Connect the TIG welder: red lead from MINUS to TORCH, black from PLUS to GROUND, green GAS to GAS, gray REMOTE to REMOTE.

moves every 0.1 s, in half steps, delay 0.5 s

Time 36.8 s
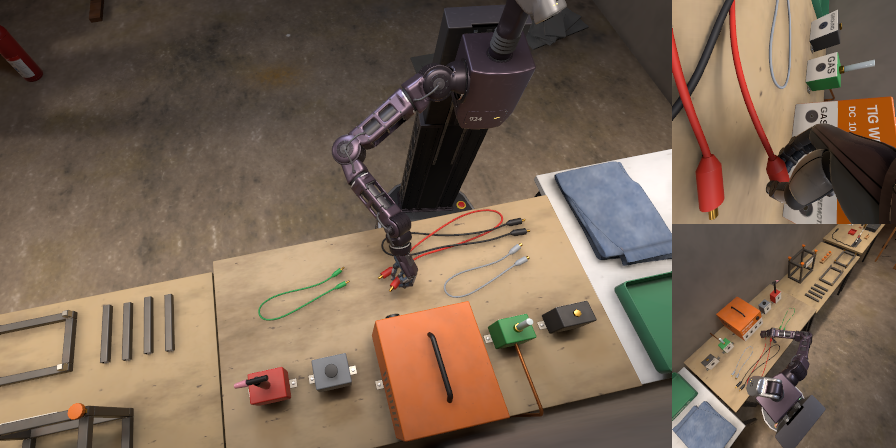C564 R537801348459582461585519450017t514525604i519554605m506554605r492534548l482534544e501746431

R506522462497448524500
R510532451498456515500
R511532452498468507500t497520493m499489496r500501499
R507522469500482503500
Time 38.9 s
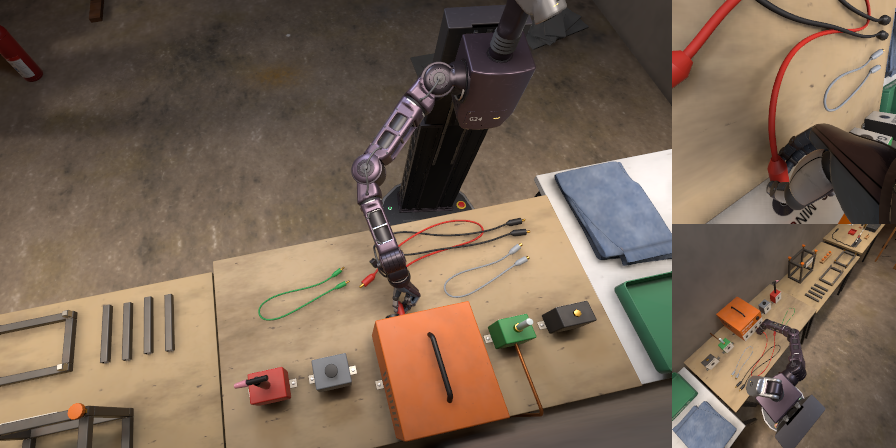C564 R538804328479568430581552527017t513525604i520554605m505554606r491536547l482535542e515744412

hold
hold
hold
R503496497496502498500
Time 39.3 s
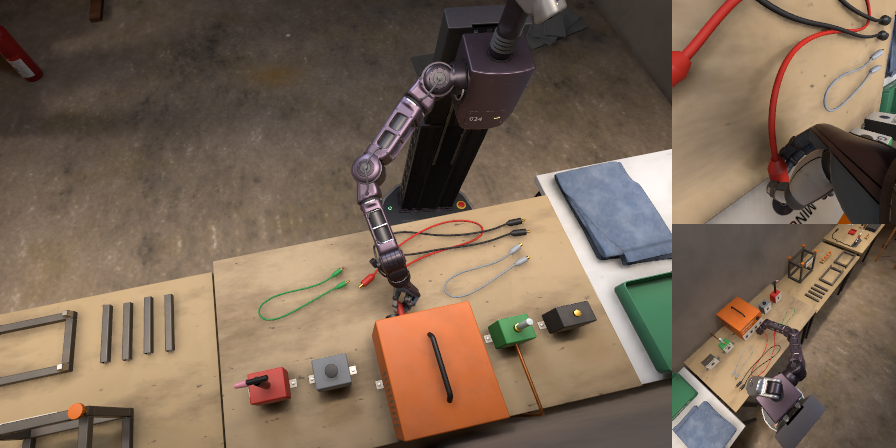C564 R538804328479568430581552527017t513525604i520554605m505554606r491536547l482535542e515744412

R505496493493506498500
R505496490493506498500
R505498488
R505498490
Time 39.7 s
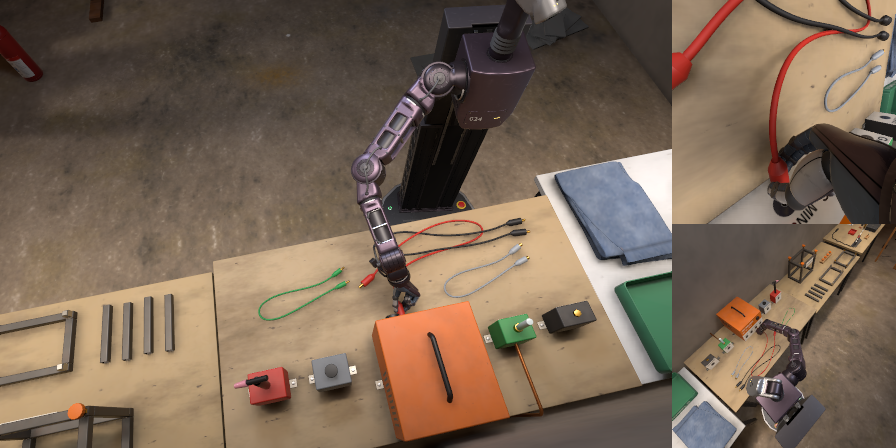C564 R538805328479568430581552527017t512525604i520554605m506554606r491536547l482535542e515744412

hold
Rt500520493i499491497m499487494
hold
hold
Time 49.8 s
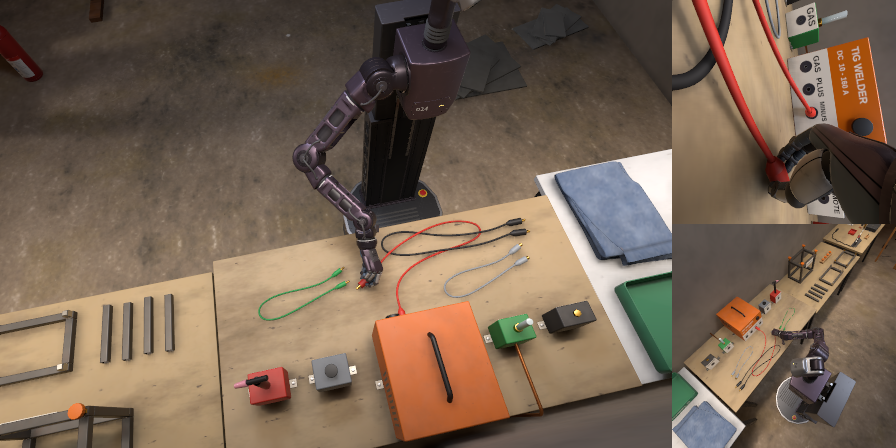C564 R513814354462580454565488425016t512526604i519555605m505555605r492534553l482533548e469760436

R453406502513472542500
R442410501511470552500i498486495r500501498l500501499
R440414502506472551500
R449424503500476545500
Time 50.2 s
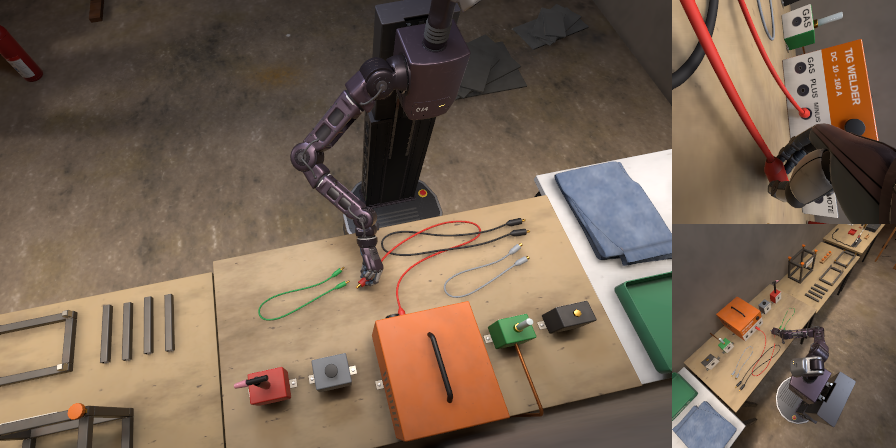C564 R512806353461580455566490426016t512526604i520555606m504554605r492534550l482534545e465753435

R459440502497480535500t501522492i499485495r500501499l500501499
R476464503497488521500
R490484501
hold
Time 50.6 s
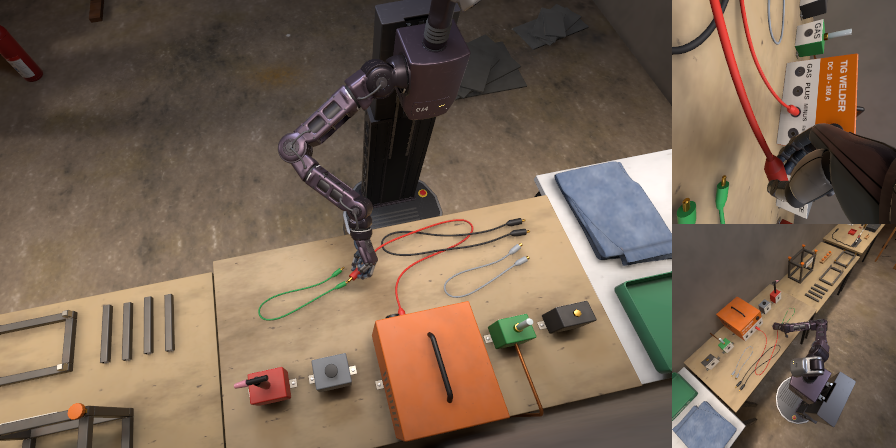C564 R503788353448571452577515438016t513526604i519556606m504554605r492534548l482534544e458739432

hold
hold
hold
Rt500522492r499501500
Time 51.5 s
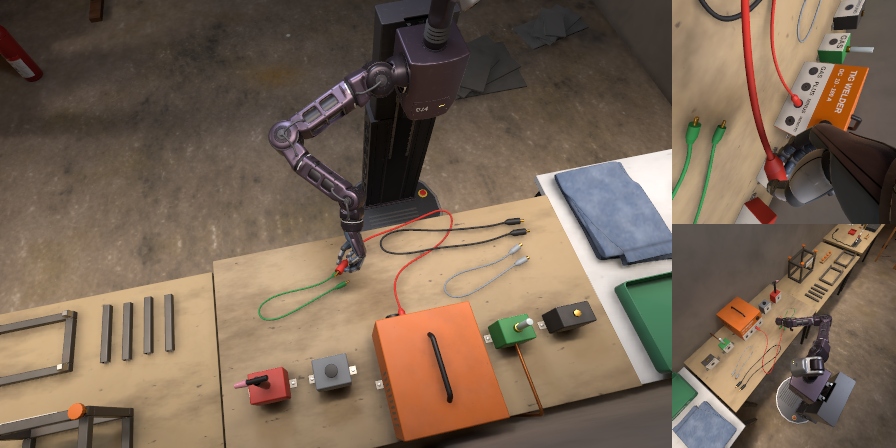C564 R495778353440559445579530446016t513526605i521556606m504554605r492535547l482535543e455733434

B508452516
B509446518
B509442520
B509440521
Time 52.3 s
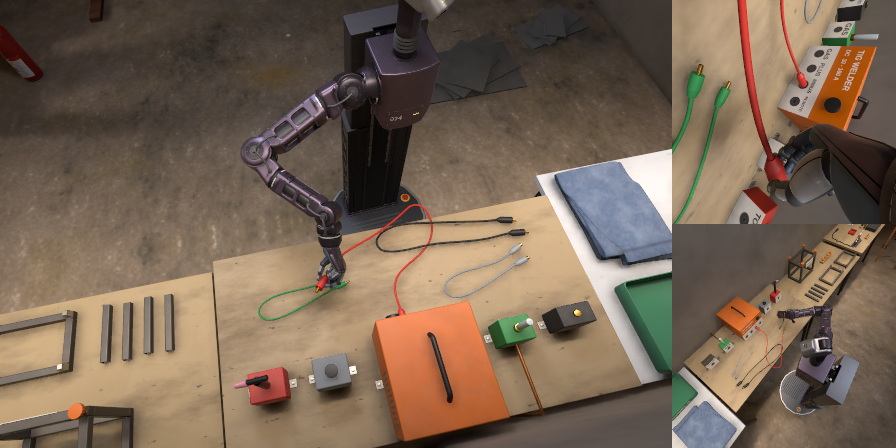C564 R479778340444559442582530451016t513526605i521556606m504554605r491536547l482535543e437733420

B507454516
B505462513
B504470510
B503479507
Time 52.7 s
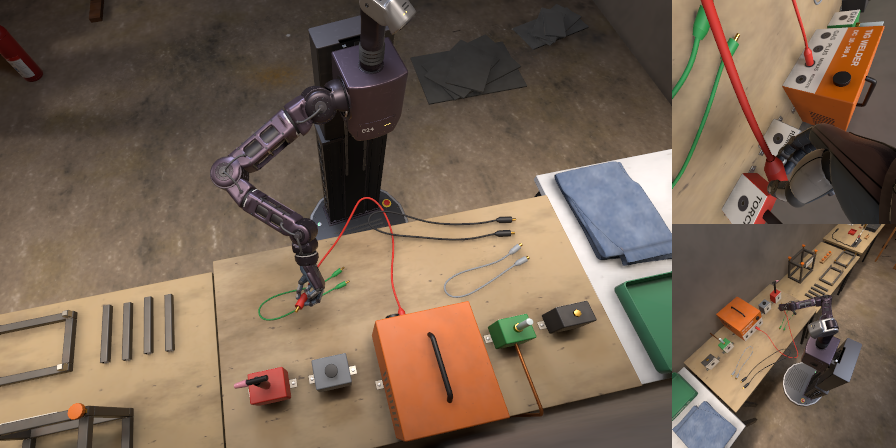C564 R465778327448559438585530456016t512526605i521555606m504554605r491536547l482535543e418733403

B502489504
hold
hold
hold
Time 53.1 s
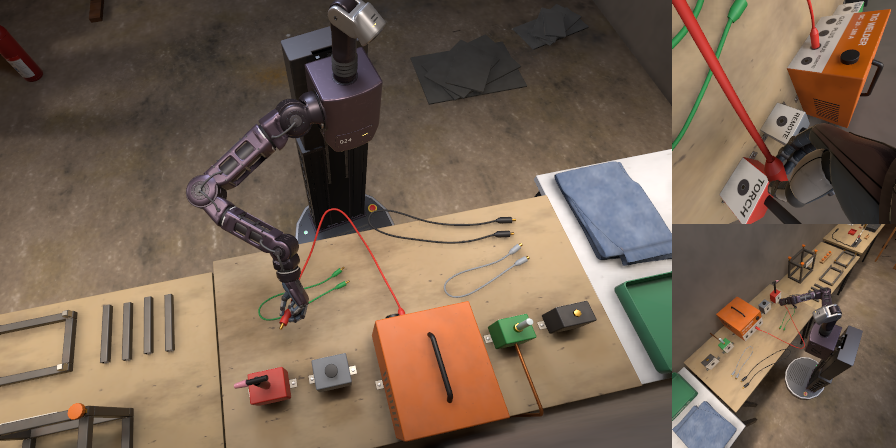C564 R455778316450559436587530460016t512526605i521555606m504554605r491536547l482535543e404733390

hold
hold
hold
Ri497485495m501491497
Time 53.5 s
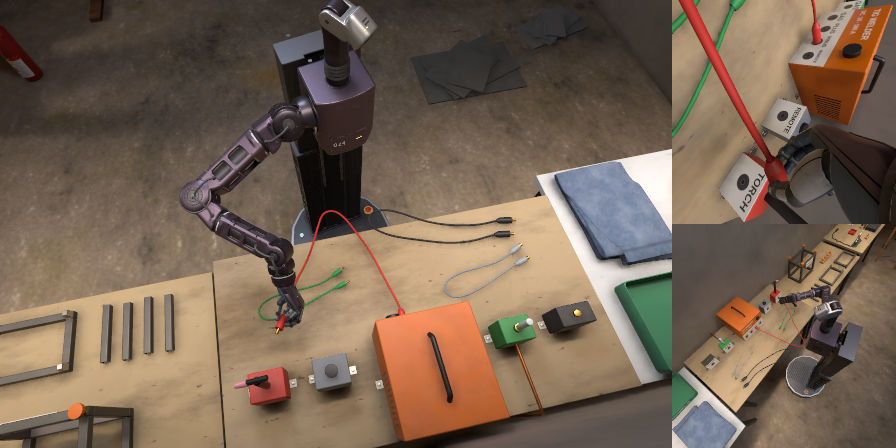C564 R454778314451559436587530461016t512526605i521555606m504554605r491536547l482535543e400733386

hold
hold
hold
R488514516505504509500
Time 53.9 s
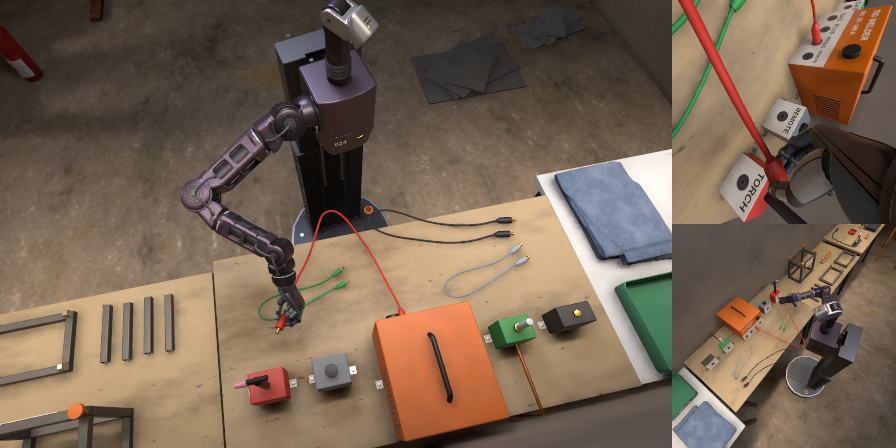C564 R453778314451559436587530461016t512526605i521555606m504554605r491536547l482535543e400733386

R470532529513506518500
R448556538521500530500
R436570530526486533500
R438572502528466523500
R452564467528448510500
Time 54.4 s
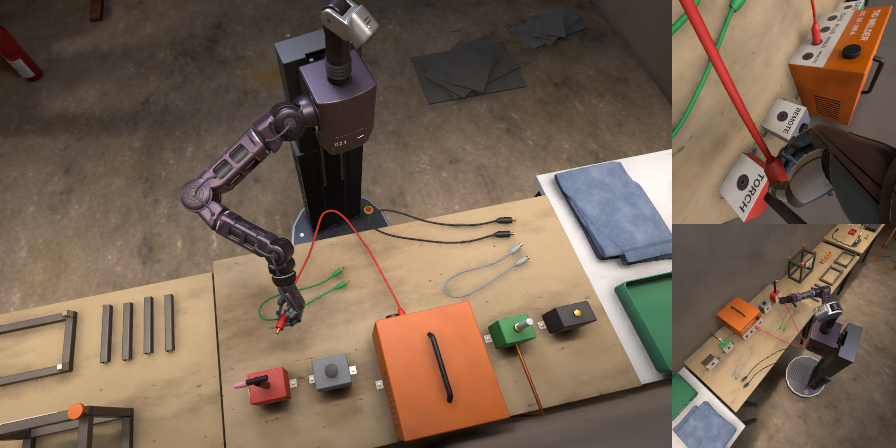C564 R453778314451559436587530461016t512526605i520555606m506554605r491536547l482535543e400733386

R468560434524442500500
R485560420517444498500
R497552425509456498500
R506538444501470499500
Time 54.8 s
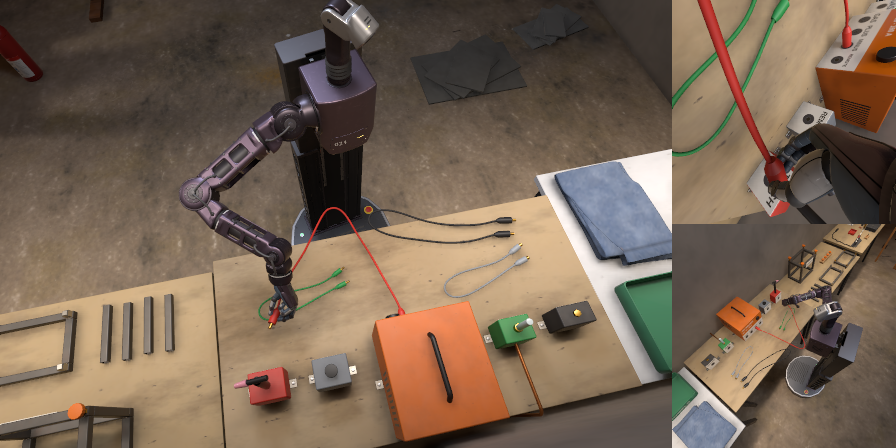C564 R443789320443557442581550469016t512526605i520555606m506554605r491536547l482535543e398731388

R506520471500484500500
hold
hold
R501498501t503522491
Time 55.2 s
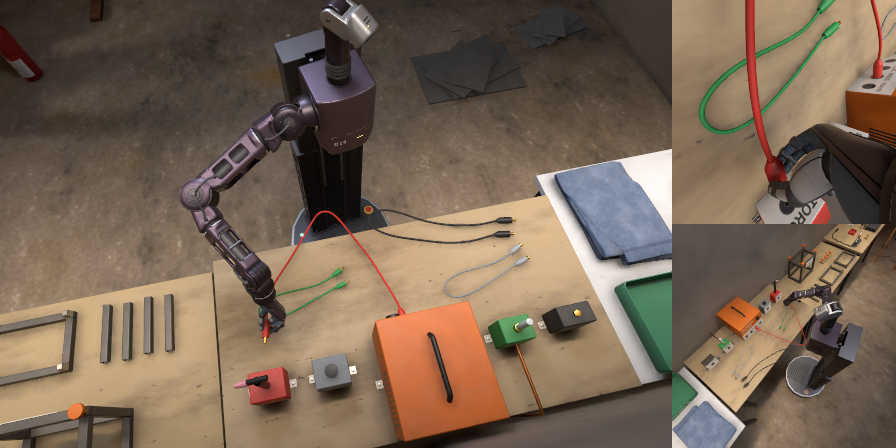C564 R438800310461565435585553502016t512526605i520555606m506554605r491536547l482535543e401733386

hold
hold
hold
hold
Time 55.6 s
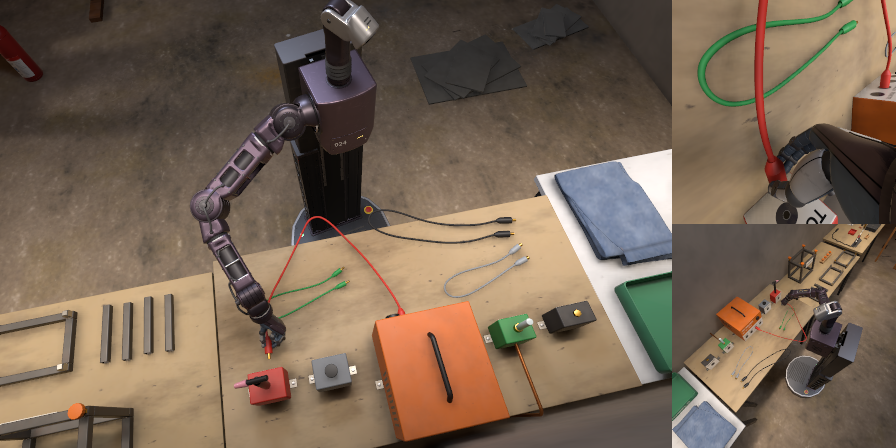C564 R439805302471566431584552514016t512526605i520555606m506554605r491536547l482535543e406737381

R499496493500496500500
R497494481500492500500
R496492471500490500500
R497492470499492501500
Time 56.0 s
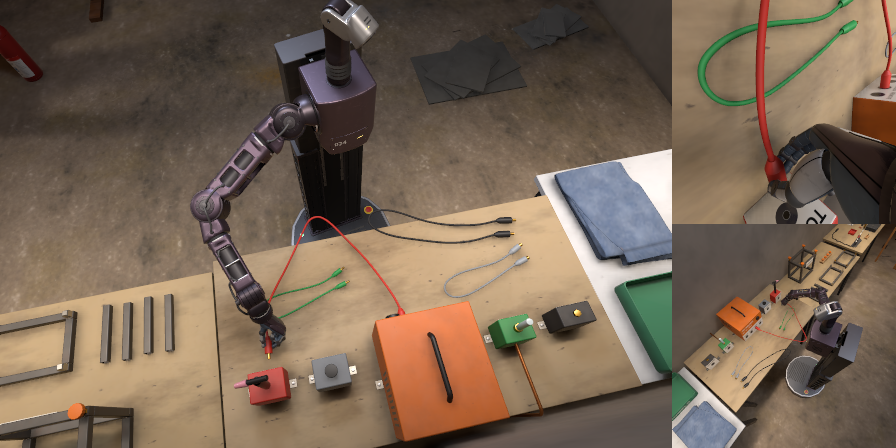C564 R439805302471566431584552514016t512526604i520555606m506554605r491536547l482535543e406737381

R502492472499494501500
R503494476
R505496479t502521492i498484494
R504498483
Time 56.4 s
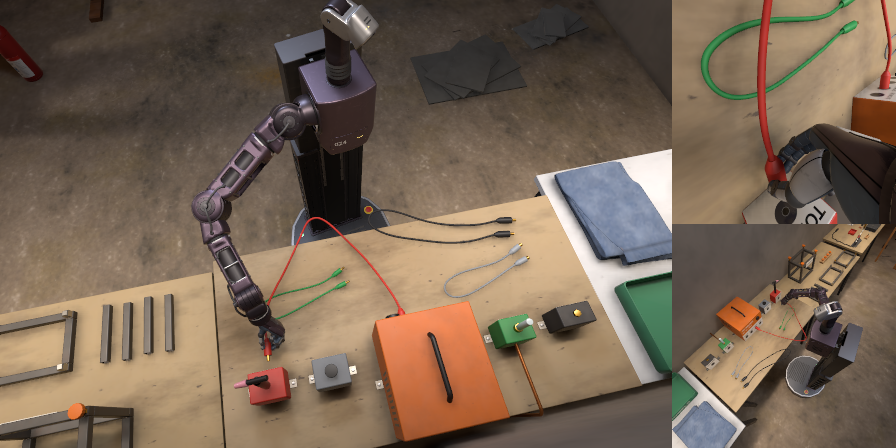C564 R438804299473566430584552517016t513526604i520555606m506554605r491536547l482535543e407737381

R505498490
hold
hold
R501498501
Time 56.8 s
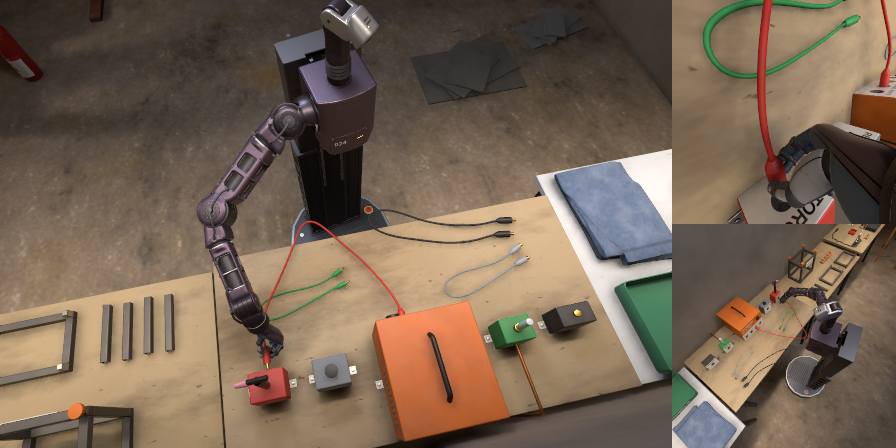C564 R439803294475566429583552519016t513526604i520555606m506554605r491536547l482535543e411739378

hold
hold
hold
R502498496t503526489i497482493m499489495
R503498489t506539478i496475488m498482490
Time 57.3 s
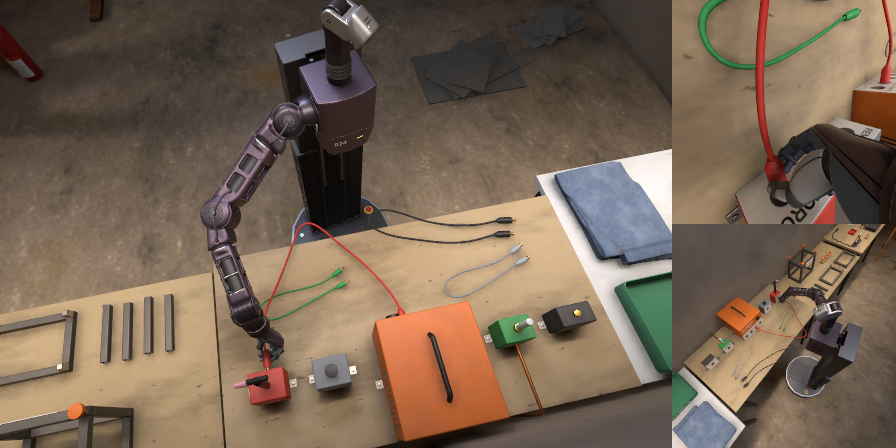C564 R439803292475566429583552519016t513526604i520555606m506554605r491536547l482535543e413739376

R502496485t507542473i496473486m498479488
R500496482t507543473i496472486
R497498481t505542473
R497500479i494471486m500479489
R494500478500500500500
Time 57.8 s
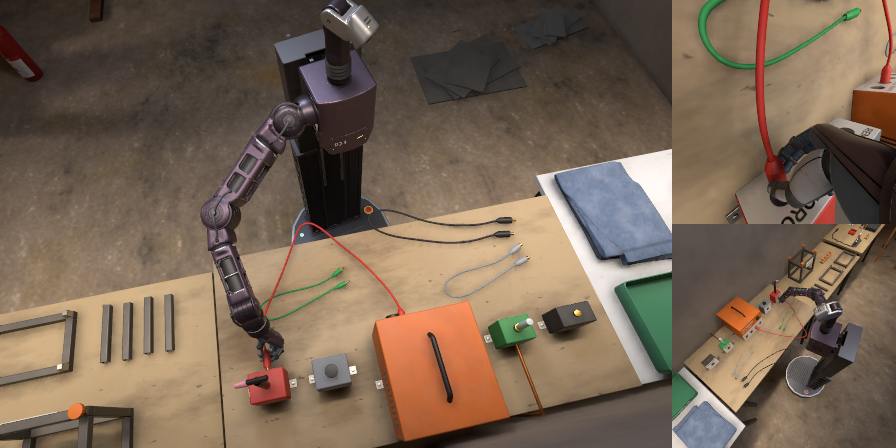C564 R439804292475566429583553519016t513526604i520555606m506554605r491536547l482535543e413740376

R493498477
R494500476t506542472i495473488
R494500473
hold
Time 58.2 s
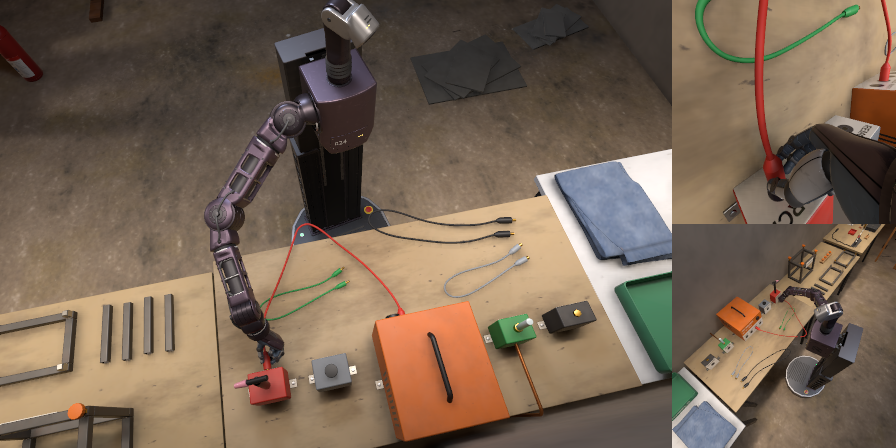C564 R439803289475566429583552520015t514527604i522555606m505554604r491536547l482535543e417740374

hold
hold
hold
R497498476
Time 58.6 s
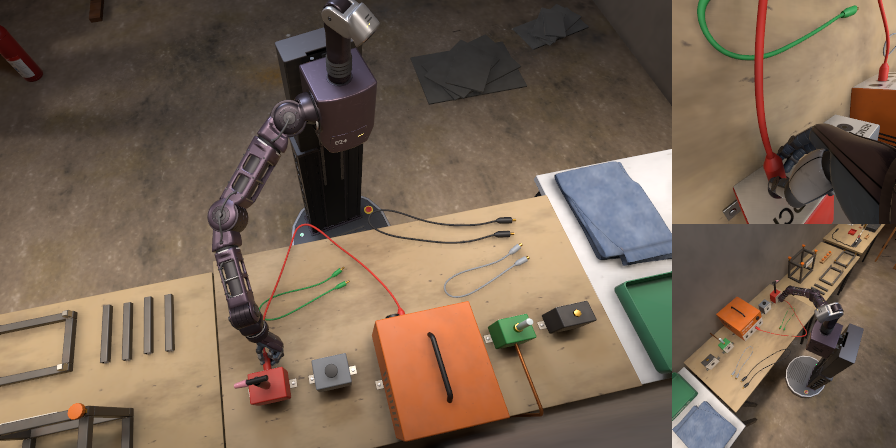C564 R439803289476567429583552521015t514529603i521557606m505556605r491536547l482535543e418741373

hold
R500498473
R501502480
R500500479
R497500479
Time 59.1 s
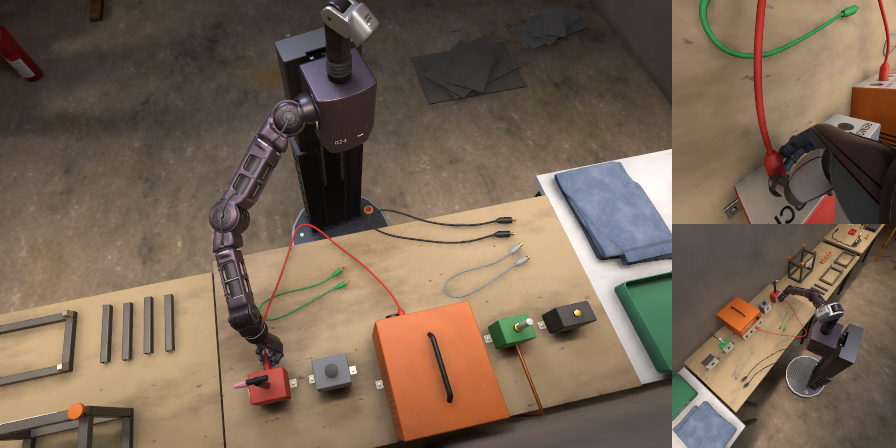C564 R439803288476567430583552521014t515531603i521559607m506558605r491536547l482535543e419741373

hold
R498500477
hold
hold
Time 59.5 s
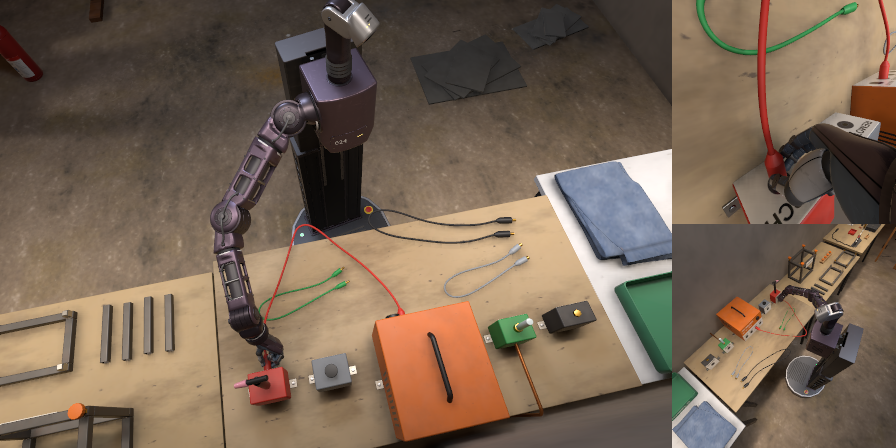C564 R439803287476567430583552521014t515532603i521559607m506558606r491536547l482535543e420741372

R499500484
R500500492497500500500
R500500497
R500498503500500500500t503530483i496476492m499480491
Rt501511496i499492499m500493498
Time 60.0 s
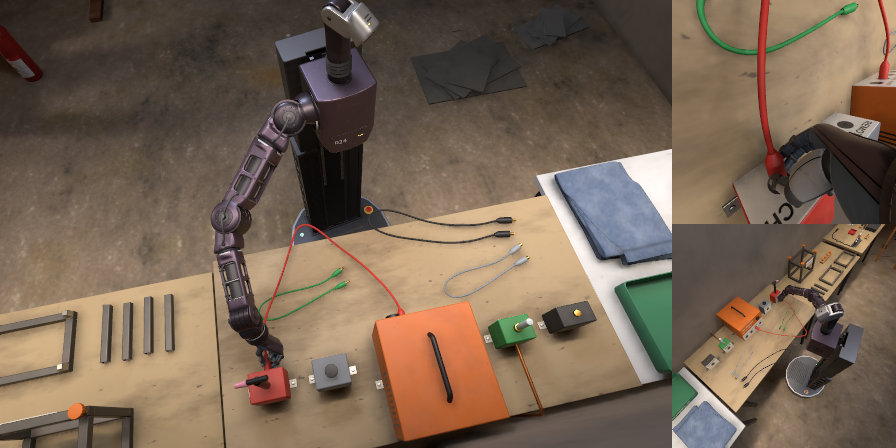C564 R439803287476567430583552521014t515532603i521559607m506558606r491536547l482535543e420741372

Rt500499500i500501500m500501500
Rt500497500i500503500m500504500
Rt500496500i500505499m500506500
R501500501t499490501i499502499m500506500r500500501l501498502
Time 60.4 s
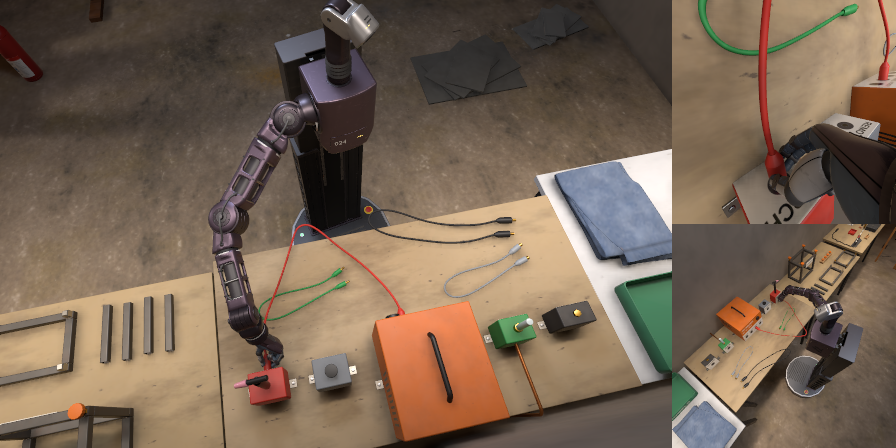C564 R439803288476567429583552522014t515532603i521559607m505558606r491536547l482535543e419741373

Rt498491501i499499498m500503499r500498505l500499502
Ri499496499m500497499r500499504l500498505
Rt499495501i500498500m500498500l500499503
R502494506i500499500r501498503l501498503
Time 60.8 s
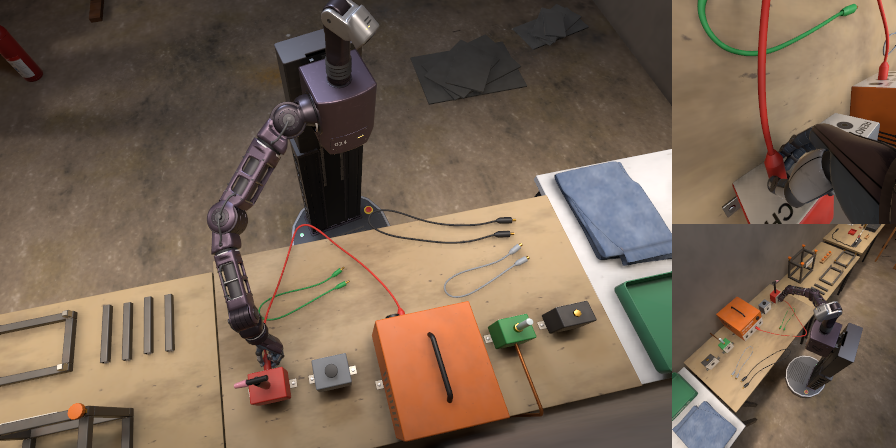C564 R439802287476567430583552521021t515529603i521563607m506561606r491536547l482535543e418740373

R505490512r501498503l501499502
R509474522r500499503l501500501
R513458536i500499500l500500501
R524440554504498496500
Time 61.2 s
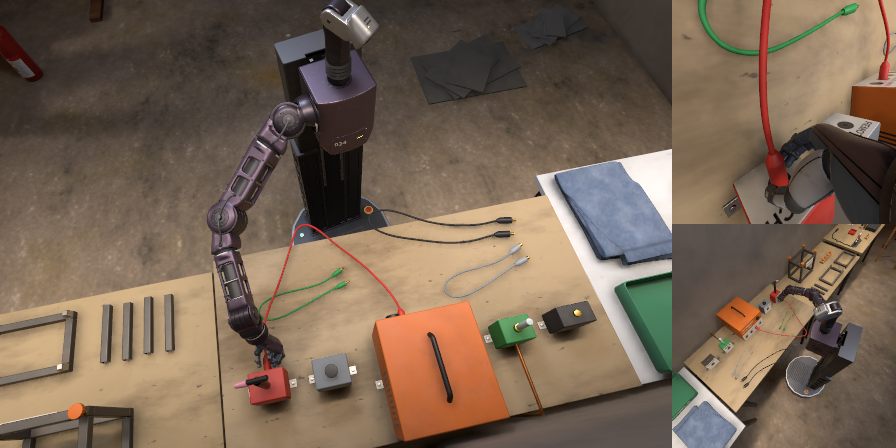C564 R439803287476567430583552521030t513520604i520562605m506562605r491535551l482533546e418740373

R537434569511494488500r500501501l500500501
R556446587521488479500e456462526
R572466602529482469500t500502500i500499500m500499500
R584484610535482464500t500508498i500496499m499496498
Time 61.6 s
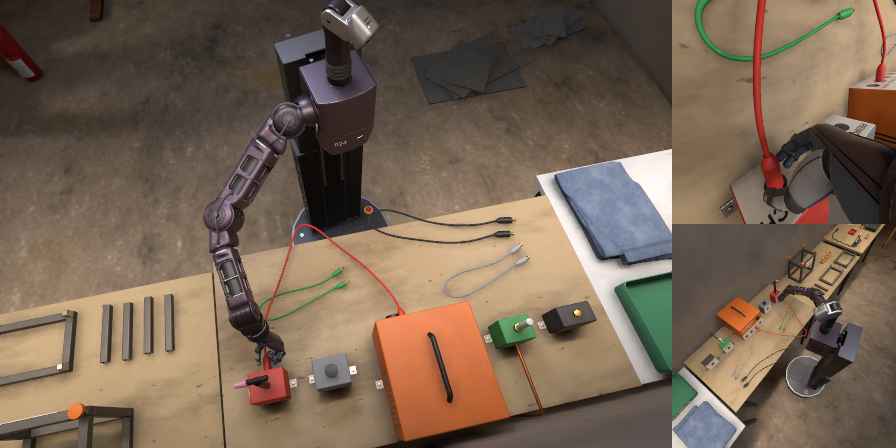C564 R440799291476567430583552521032t513517605i520562605m506562606r492533555l482532549e413738375

R589490609538486464500t500502500i500497500m500497500
R591492599543502467500t500508498i500496499m500495499r500500499
R590494586547518472500t500498500i500501500m500501500r500499500
R583498563549534477500t500498500i500501500m499500500r500499500
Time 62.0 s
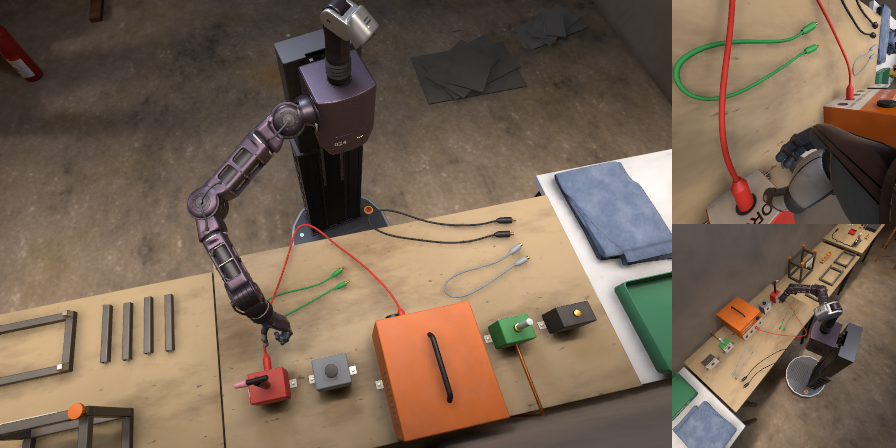C564 R449789306488576436586540532031t513518605i520561605m506562606r492534556l482532550e405731380

R568502541548544484500m500501501r500500501
R554502519545550490500r500501500
R545504508543552491500
R538504504542554490500
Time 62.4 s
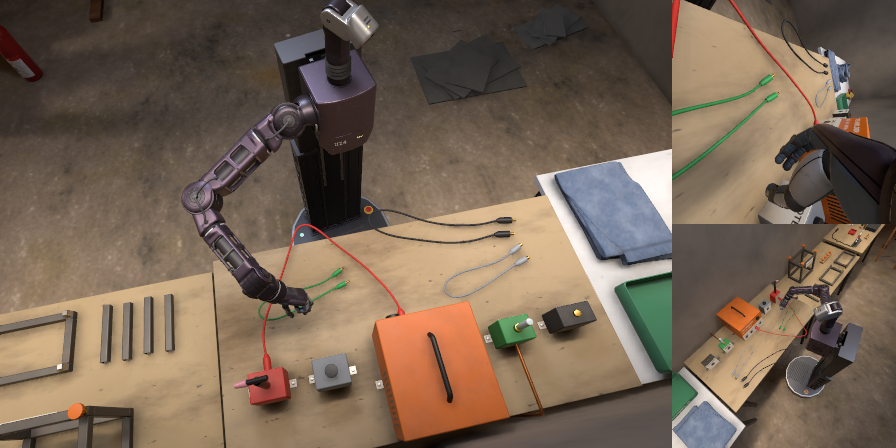C564 R466788325506590457592512538021t513524604i520557605m506558605r492534555l482532550e403731382

R537506502540554488500e513502488
R534504502539554487500e510502491
R535504503536554484500
R534506505535556479500
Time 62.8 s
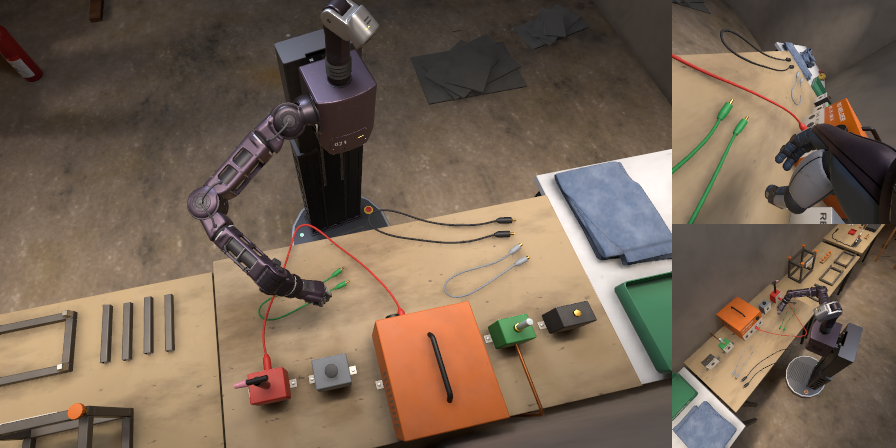C564 R477789331505599484599496510026t513520604i520559605m505559606r492534556l482532550e407734380

R531506505533556476500
R531506505530556473500
R529506506527554473500
R529508506524556470500
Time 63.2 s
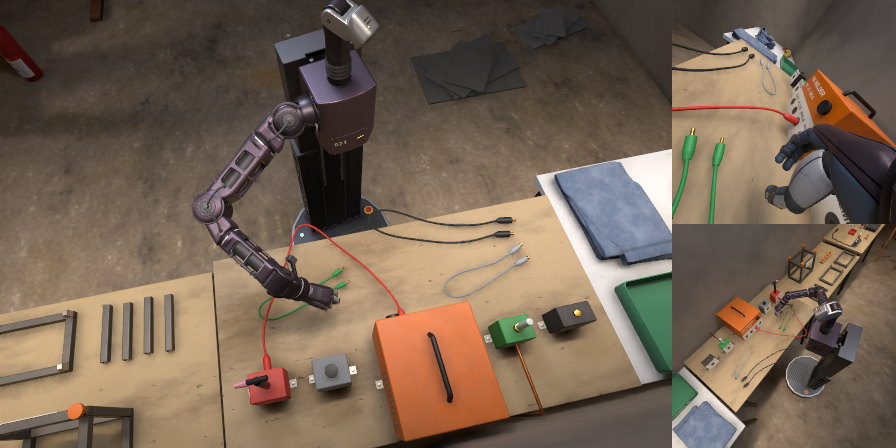C564 R484790332512599507596490474026t513520604i520559605m505559606r492534555l482532550e409735378

R529508506522556470500
R531508510520556466500
R535506512518556466500
R533506513515554463500
